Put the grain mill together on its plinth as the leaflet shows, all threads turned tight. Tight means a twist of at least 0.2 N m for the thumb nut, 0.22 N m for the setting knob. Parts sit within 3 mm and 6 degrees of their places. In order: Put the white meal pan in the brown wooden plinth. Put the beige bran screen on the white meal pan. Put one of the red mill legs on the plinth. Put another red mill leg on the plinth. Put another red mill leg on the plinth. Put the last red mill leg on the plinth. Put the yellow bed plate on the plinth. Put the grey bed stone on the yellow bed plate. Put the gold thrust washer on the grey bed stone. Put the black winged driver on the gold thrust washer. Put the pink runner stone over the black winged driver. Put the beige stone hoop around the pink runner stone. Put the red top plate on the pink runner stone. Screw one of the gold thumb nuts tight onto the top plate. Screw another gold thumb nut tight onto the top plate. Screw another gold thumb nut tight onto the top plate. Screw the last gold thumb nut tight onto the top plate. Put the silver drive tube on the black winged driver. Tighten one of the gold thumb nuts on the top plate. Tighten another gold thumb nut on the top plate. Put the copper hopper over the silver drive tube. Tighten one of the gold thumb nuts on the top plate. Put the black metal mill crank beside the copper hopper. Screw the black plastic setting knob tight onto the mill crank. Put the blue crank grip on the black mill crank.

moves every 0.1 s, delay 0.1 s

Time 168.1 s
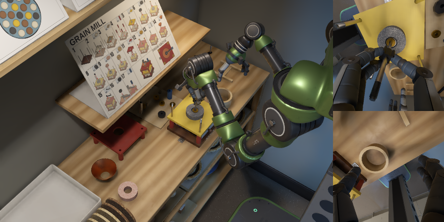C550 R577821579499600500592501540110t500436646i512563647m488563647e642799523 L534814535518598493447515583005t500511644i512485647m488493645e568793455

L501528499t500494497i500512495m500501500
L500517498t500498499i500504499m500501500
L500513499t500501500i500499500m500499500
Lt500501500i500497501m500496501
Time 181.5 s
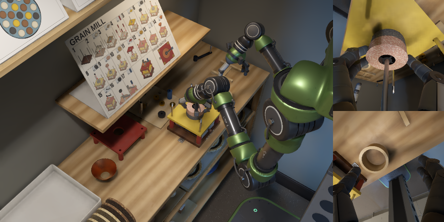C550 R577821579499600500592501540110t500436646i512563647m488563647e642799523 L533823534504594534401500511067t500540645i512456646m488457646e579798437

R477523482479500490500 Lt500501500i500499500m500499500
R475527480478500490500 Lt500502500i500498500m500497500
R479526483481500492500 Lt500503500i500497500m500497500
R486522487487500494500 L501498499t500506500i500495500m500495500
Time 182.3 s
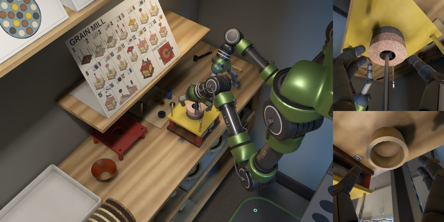C550 R567834571514594469592499540110t500436646i512563647m488563647e632796532 L533819533501593536401497511084t500550645i512449646m488449646e579799436

L483463470502492503500
L468472463501491502500i500499500
L455486459501493500500
L449499458501495499500
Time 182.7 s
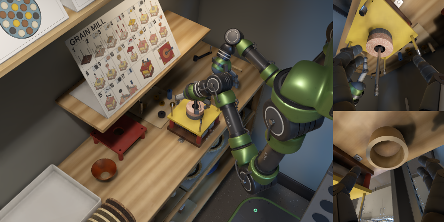C550 R567834571514594469592499540110t500436646i512563647m488563647e632796532 L527807524495592538400493502097t500557645i512443647m488444646e580799434

L448511458500497498500
L451520457500499498500
L455526457500500498500
L460529459500500498500
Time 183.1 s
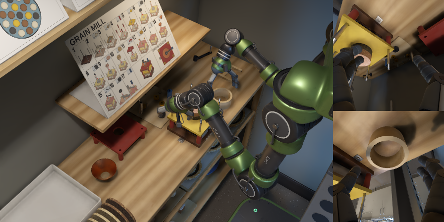C550 R567834571514594469592499540110t500436646i512563647m488563647e632796532 L509811510496592538400496499097t500557645i512443647m488444646e579799430

L468526466
L476521474
L486513485500500500500
hold
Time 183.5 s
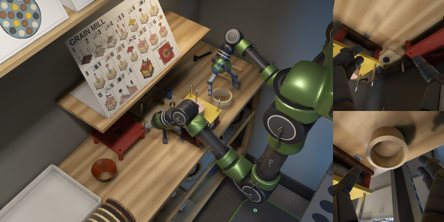C550 R567834571514594469592499540110t500436646i512563647m488563647e632796532 L499820499498592538400498499097t500557645i512443647m488444646e580799427

L499501497
hold
hold
hold
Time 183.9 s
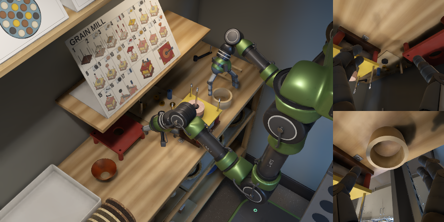C550 R567834571514594469592499540110t500436646i512563647m488563647e632796532 L498821498498592538400498499097t500557645i512443647m488444646e580799426

R500508499499501500500
R500516499
R500523499
R501524499499500501500
R501523499
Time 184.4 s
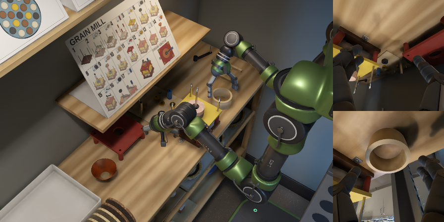C550 R567838571514594468592500539110t500436646i512563647m488563647e633796531 L498821498498592538400498499097t500557645i512443647m488444646e580800426

R501520499
R501513500
hold
R500501500501500500500
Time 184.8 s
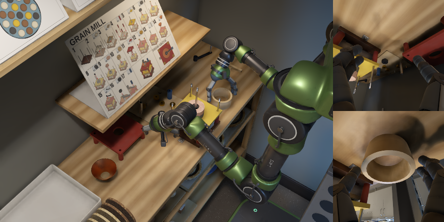C550 R567845571513594468592501539110t500436646i512563647m488563647e633796531 L498821498498592538400498499097t500557645i512443647m488444646e580799426

R500500499t500504500i500496500m500496500
Ri500495500m500495500
Rt500504500i500495500m500495500
Rt500504500i500495500m500495500
